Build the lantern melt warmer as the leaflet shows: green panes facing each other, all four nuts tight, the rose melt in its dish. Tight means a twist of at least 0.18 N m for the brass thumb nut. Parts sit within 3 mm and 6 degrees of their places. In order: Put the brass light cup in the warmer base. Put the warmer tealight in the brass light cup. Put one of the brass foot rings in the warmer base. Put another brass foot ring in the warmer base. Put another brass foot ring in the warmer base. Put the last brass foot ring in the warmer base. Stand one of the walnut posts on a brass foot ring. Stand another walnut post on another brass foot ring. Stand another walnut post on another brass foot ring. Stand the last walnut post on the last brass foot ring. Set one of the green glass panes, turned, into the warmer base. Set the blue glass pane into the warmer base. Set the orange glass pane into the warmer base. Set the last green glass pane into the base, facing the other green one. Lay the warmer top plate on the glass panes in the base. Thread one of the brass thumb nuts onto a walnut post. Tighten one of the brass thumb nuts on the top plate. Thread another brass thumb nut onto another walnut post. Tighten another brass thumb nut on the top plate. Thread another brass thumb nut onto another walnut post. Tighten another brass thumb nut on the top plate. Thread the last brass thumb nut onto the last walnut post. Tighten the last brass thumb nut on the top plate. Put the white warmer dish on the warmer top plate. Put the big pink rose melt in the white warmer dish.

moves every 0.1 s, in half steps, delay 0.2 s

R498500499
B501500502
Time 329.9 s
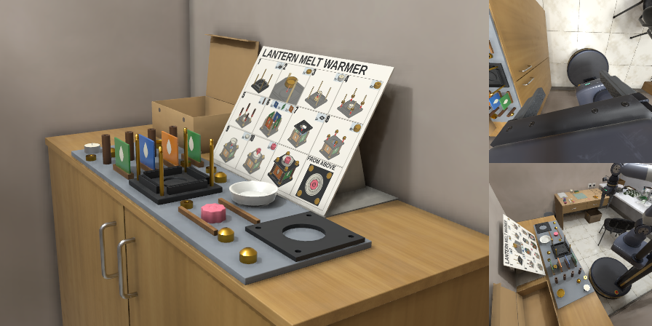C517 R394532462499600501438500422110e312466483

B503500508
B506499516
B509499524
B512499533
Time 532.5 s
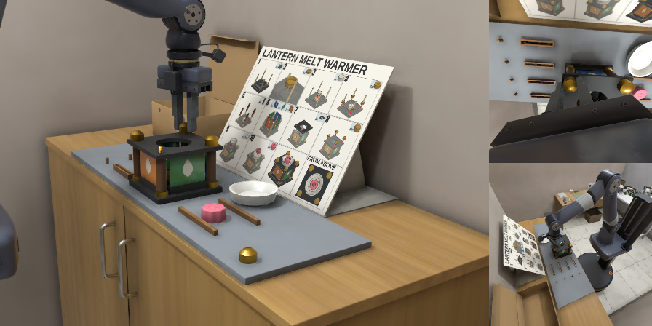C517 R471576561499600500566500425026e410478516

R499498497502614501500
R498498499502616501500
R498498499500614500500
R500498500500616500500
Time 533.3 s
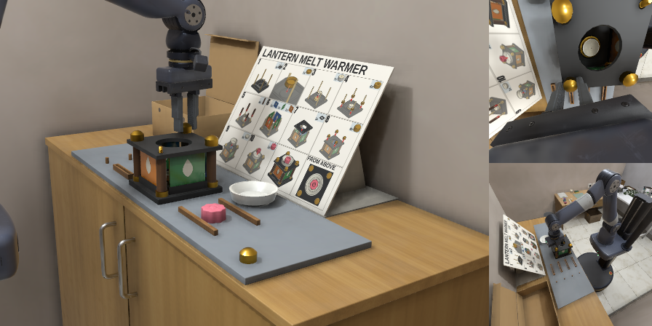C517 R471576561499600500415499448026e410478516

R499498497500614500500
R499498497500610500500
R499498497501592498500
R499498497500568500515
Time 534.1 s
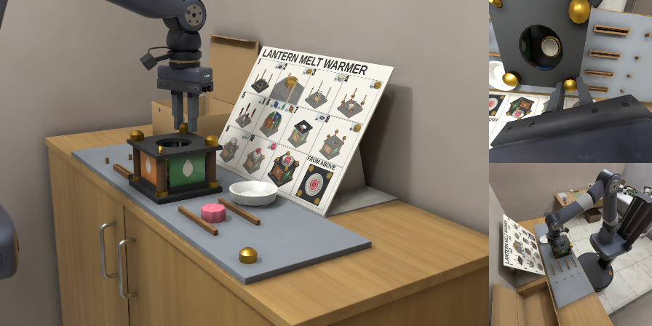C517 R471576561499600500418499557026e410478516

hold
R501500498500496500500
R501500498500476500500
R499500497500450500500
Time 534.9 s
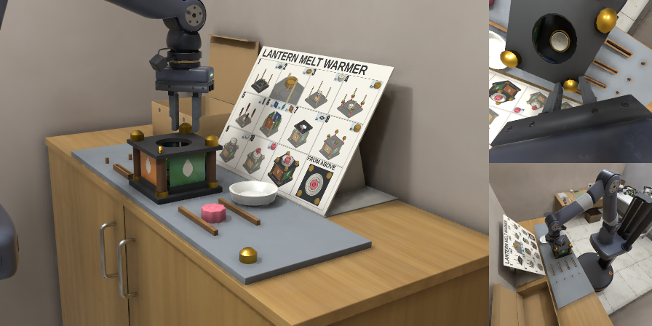C517 R471576561499600499400499504034e410478517

R498498499500386500500
R501498498502384501500
R501498498502386501500
R499498497500386500500
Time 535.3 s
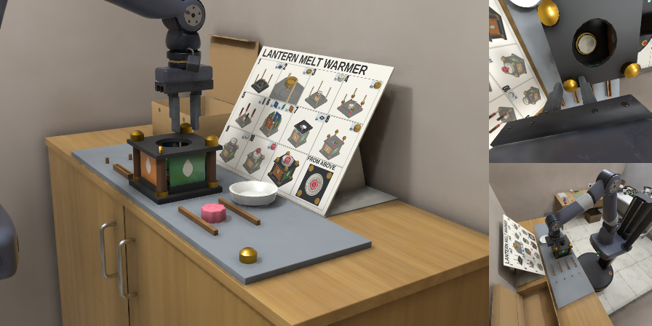C517 R471576561499600500432499427034e410478516

R499500497500384500500
R499500497500386500500
R500498500500386500500
R498498499500384500500
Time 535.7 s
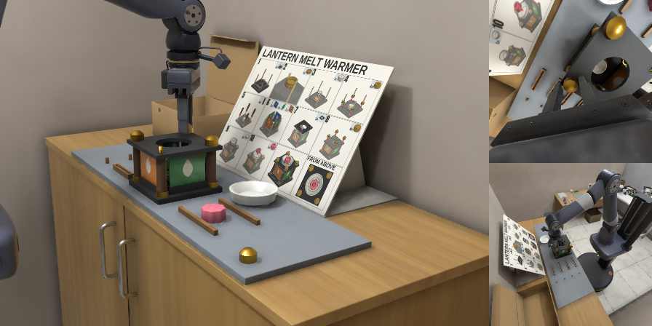C517 R471576561499600500511500401034e410478516

R499500497500386500500
R499500497500384500500
R501498498500384500500
R500498500500384500500
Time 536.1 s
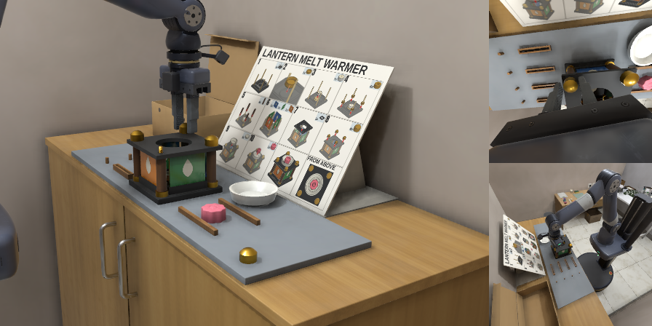C517 R471576561499600500583501444034e410478516

R498498499500386500500
R499500497500386500500
R499500497500384500500
R499498497500386500500
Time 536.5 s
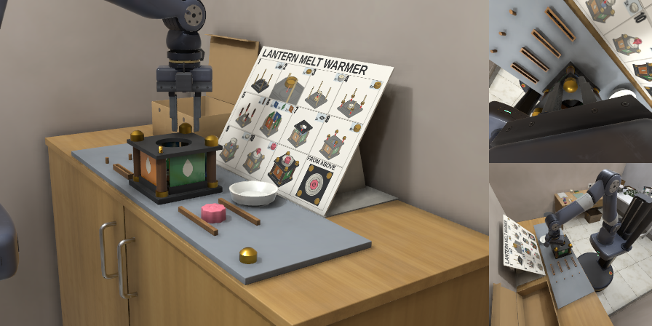C517 R471576561499600500596501527034e410478516

R499498497501386498500
R499498497501386498500
R498498499500386500500
R500498500500388500500
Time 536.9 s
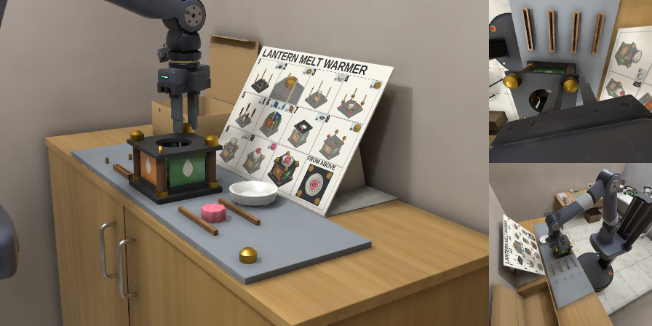C517 R471576561499600500542500591034e410478516

R501500498500408500500
R499500497500434500480
R499498497500464500500
hold
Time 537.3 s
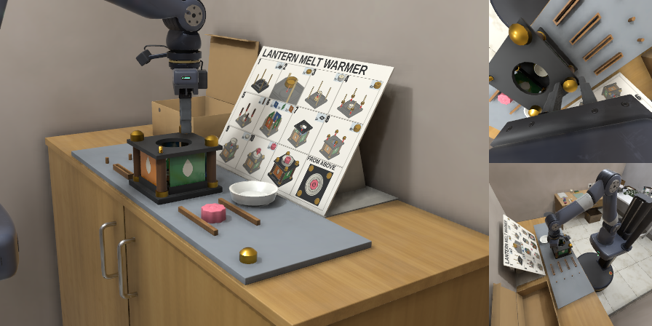C517 R471576561499600500475500597034e410478516

hold
hold
hold
R498498499500524500500
R498498499500552500500
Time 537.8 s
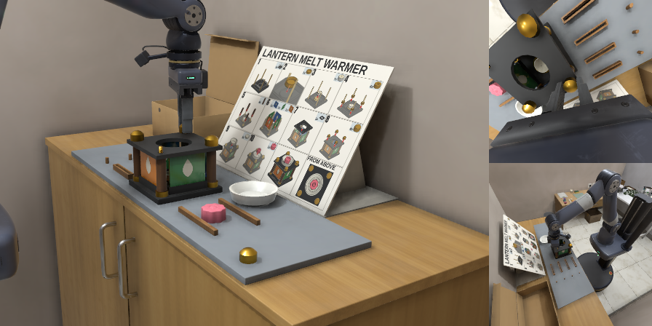C517 R471576561499600500470500596026e410478516

R498498499500582500500
R501498498500602500500
R501498498500612500500
R501498498500614500500
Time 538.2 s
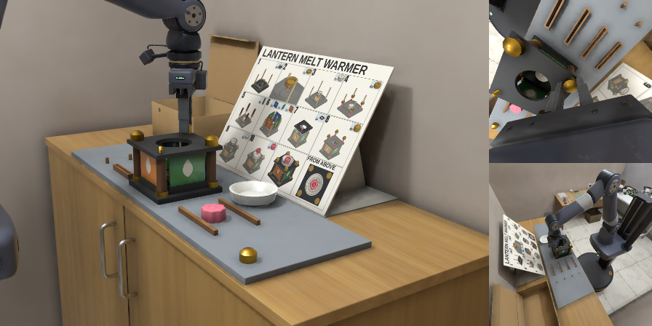C517 R471576561499600500527500596026e410478516

R498498499501616498500
R498498499501616498500
R498498499500614500500
R501498498502614501500
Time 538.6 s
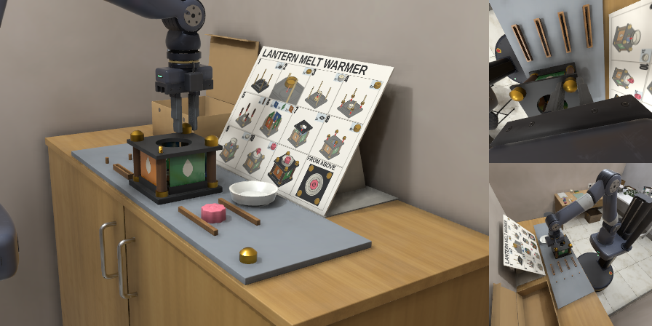C517 R471576561500600500586500552026e410478516

R501498498502616501500
R501498498500614500500
R499498497500616500500
R498498499500616500500
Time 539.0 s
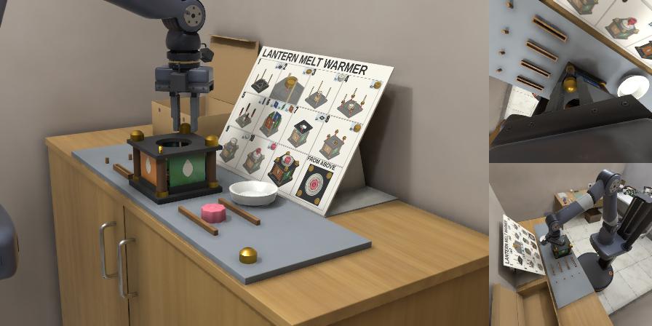C517 R471576561499600500591501459026e410478516

R498498499500616500500
R499498497500616500500
R499498497500614500500
R499498497500616500500
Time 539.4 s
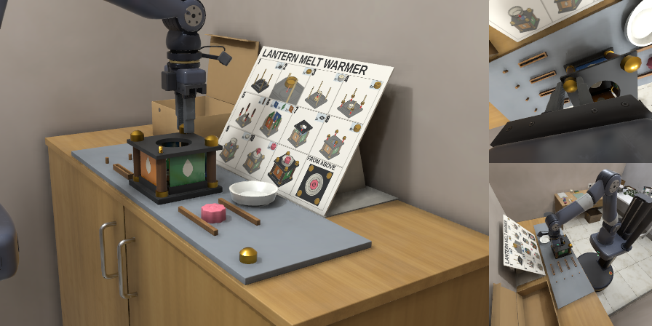C517 R471576561499600500528500404026e410478517

R499498497500616500500
R499498497501616498500
R498498499501616498500
R498498499500614500500
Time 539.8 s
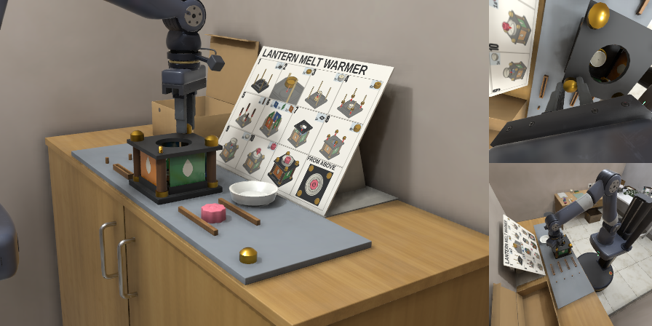C517 R471577561499600500445499417026e410478516

R498498499500614500500
R498498499500616500500
R499498497500614500500
R499498497500612500500
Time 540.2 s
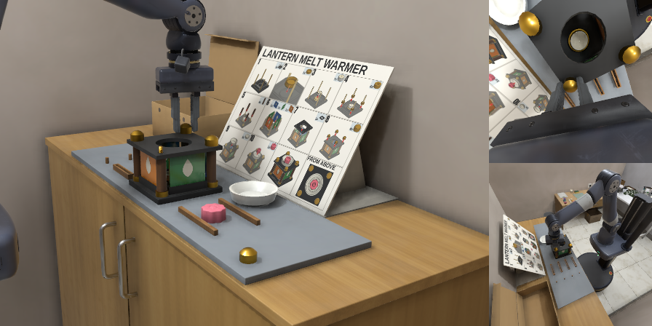C517 R471577561499600500401499488026e410478517

R499498497500592500500
R498498499500566500515
R498498499500536500508
hold
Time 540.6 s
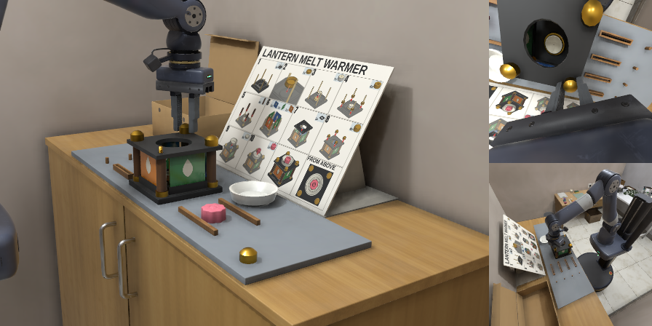C517 R471577561499600500415499553030e410478517

R501500498
R501500498501496498500
R499500497501476498500
R499498497500450500500
